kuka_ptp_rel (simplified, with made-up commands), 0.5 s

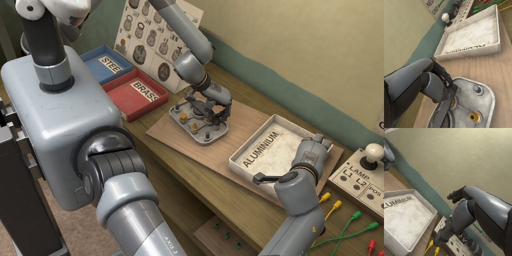R joints -16 85 -2 113 -58 11 129, 540 -288 196, 49 19 -85, 73 45 52, 96, tips 17 -13 122, 29 106 123, 6 107 125, -18 107 121. L joints 110 51 -126 106 -118 21 -112, 522 65 69, 0 2 -100, -85 52 1, 5, tips 16 -32 123, 25 -60 125, 6 -47 121, -13 -40 61. Torso joints 766. Camera -61 -655 969, 39 58 -72, 84 -54 2

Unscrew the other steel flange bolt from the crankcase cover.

R: PTP_REL {A1 -0.10, A2 0.02, A3 0.09, A4 0.05, A5 0.01, A6 -0.02, A7 0.00}
L: PTP_REL {A1 -3.52, A2 1.19, A3 6.38, A4 3.01, A5 -7.12, A6 12.48, A7 13.72}
L: GRIP(0.0)
L: SET_thumb({thumb_x 0.2, thumb_y -1.3, thumb_z 0.1})
L: SET_index({index_x 0.0, index_y 1.1, index_z -0.3})
L: SET_ring({ring_x -0.1, ring_y -1.1, ring_z -3.8})
